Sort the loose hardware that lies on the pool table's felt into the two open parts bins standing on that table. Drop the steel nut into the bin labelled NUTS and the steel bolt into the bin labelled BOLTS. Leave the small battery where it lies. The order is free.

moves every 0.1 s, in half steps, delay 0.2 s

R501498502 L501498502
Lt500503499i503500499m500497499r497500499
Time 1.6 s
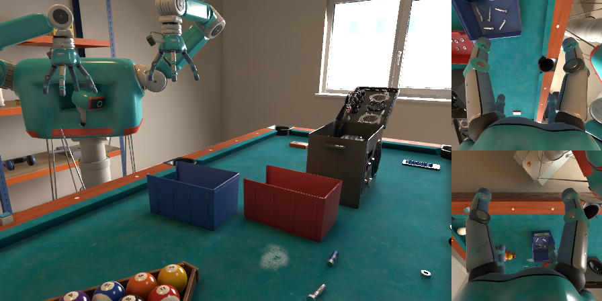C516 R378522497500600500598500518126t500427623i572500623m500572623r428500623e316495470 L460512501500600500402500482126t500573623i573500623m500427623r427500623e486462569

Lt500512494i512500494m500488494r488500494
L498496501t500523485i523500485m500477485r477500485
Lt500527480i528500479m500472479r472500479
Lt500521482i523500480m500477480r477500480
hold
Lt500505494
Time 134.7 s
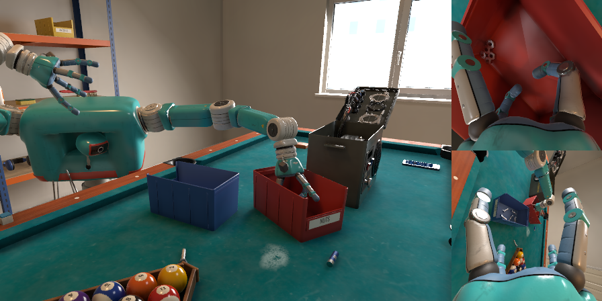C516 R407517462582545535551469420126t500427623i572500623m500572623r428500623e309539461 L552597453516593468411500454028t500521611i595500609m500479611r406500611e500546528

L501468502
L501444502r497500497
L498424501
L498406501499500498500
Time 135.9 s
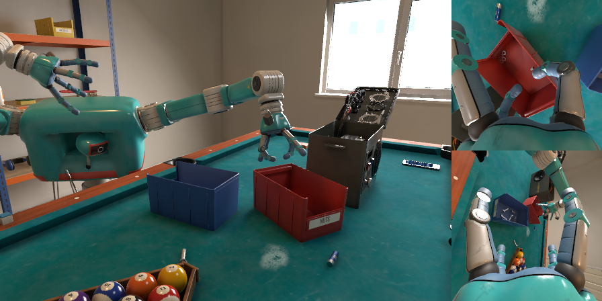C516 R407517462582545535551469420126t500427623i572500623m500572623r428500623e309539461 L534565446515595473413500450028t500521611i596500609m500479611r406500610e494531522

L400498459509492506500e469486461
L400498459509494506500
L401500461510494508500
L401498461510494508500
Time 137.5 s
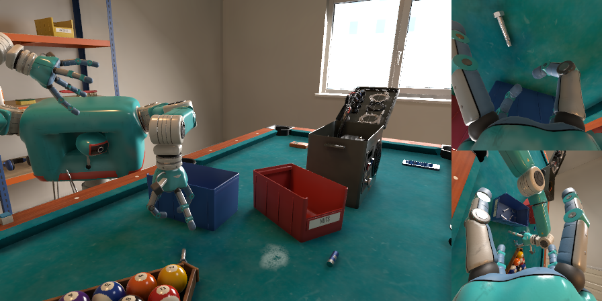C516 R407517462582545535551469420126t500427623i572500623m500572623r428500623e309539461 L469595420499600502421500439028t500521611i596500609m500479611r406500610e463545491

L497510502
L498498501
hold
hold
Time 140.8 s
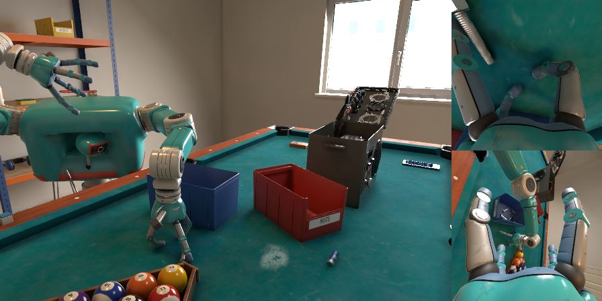C516 R407517462582545535551469420126t500427623i572500623m500572623r428500623e309539461 L467611420498600502421500439028t500521611i596500608m500479611r406500610e465552491

hold
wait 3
L498498501
L497496502
L494494502
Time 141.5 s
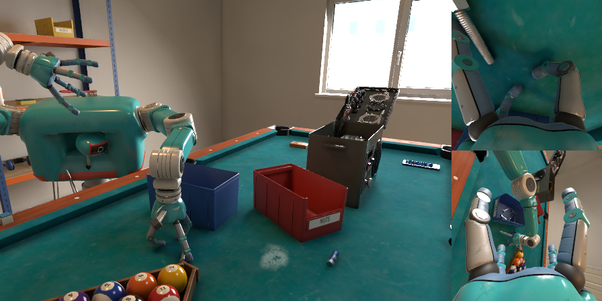C516 R407517462582545535551469420126t500427623i572500623m500572623r428500623e309539461 L468611420498600502421500439028t500521611i596500609m500479611r406500610e465552491

L489494502
L484496501503500501500i501500500
L482496502
L478496503500500500500
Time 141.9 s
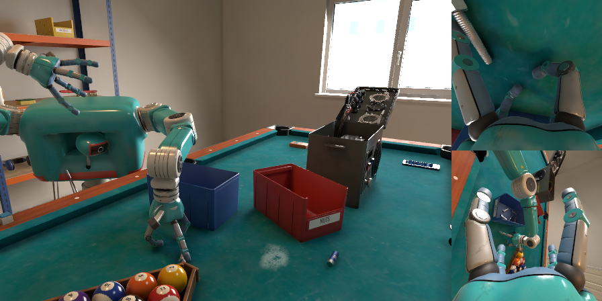C516 R407517462582545535551469420126t500427623i572500623m500572623r428500623e309539461 L466611420498600503421500439028t500521611i596500608m500479611r406500610e464552491

L477496506i501500499
L474498508i501500499
L475498510i501500499
L478496515
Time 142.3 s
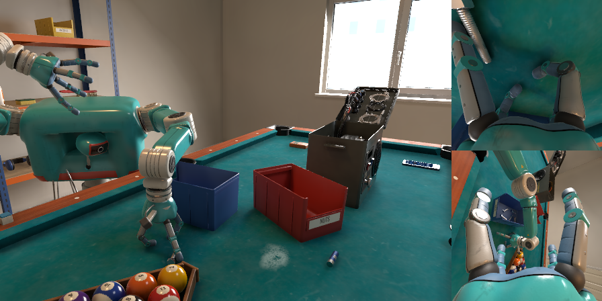C516 R407517462582545535551469420126t500427623i572500623m500572623r428500623e309539461 L460611421498600503421500439028t500521611i597500608m500479611r406500610e465551491

L481496518
L481496522
L485498525
L491498526
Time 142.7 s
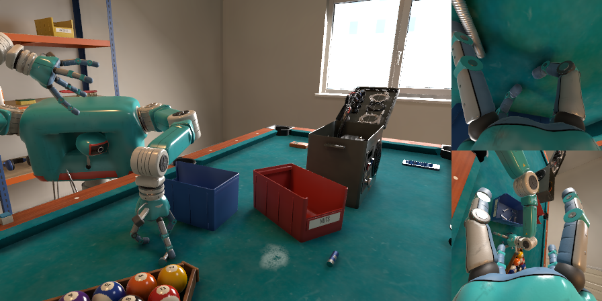C516 R407517462582545535551469420126t500427623i572500623m500572623r428500623e309539461 L456611424498600503421500439028t500521611i596500609m500479611r406500610e469550493

L494498526
L496496527
L497496524
L499498520
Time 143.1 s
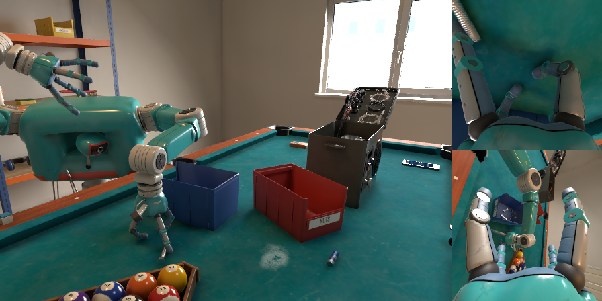C516 R407517462582545535551469420126t500427623i572500623m500572623r428500623e309539461 L454611430498600503421500439028t500521611i596500609m500479611r406500610e474548497

L500498514
Li501500499
hold
hold
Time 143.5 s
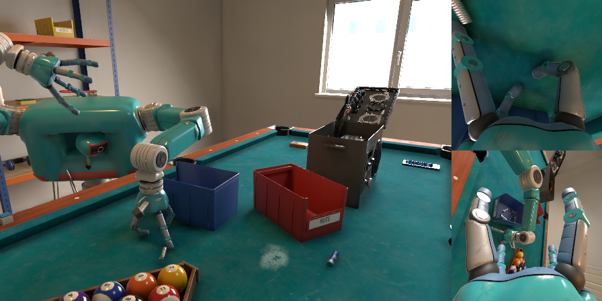C516 R407517462582545535551469420126t500427623i572500623m500572623r428500623e309539461 L454611432498600503421500439028t500521611i596500609m500479611r406500610e477548499

L501484502
L504470502500502500500
L508464490500508500500
L510466476499514498500
L508478458497520499500
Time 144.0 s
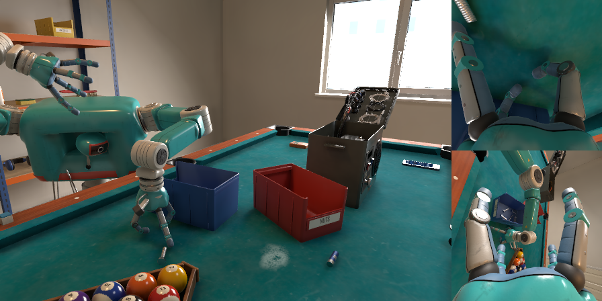C516 R407517462582545535551469420126t500427623i572500623m500572623r428500623e309539461 L455607432498600503420500440028t500521611i595500609m500479611r406500610e476546499

L507490447497526499500
L508502444499526498500
L506508452499522498500
L504518473499514498500
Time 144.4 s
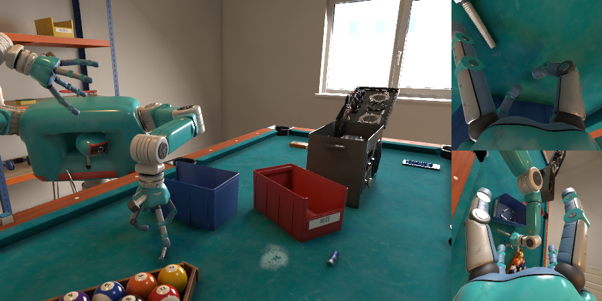C516 R407517462582545535551469420126t500427623i572500623m500572623r428500623e309539461 L457604421499600503411500455028t500521611i595500609m500479611r406500610e465548491

L503526491
L503526498
L502518499
Li501500499
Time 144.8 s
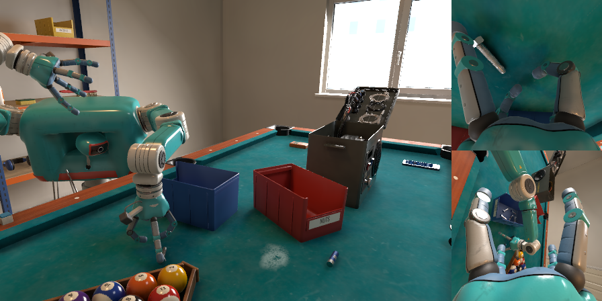C516 R407517462582545535551469420126t500427623i572500623m500572623r428500623e309539461 L458609417499600503408500461028t500521611i595500609m500479611r406500610e458552488

L499502503
L501500504501500502500i499500501
hold
Li499500501
